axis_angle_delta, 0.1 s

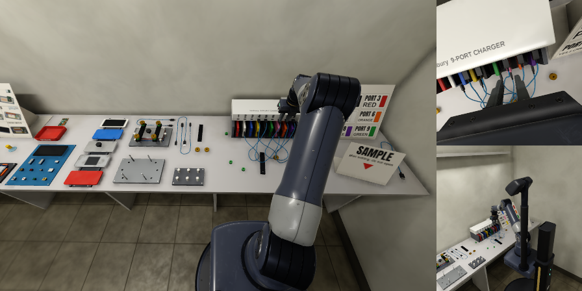R 657 -185 942, 18 -1 -98, -1 -100 1, 26. Base. Head 0 52. Camera 17 153 1541, 61 0 -79, 0 -100 0

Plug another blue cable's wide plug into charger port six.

position: -0.4 -0.3 0.6; rotation: 0.00 0.02 -1.00 3.5; gripper: 2.3
base: 0.0 0.0 0.0
head: -0.2 -0.2
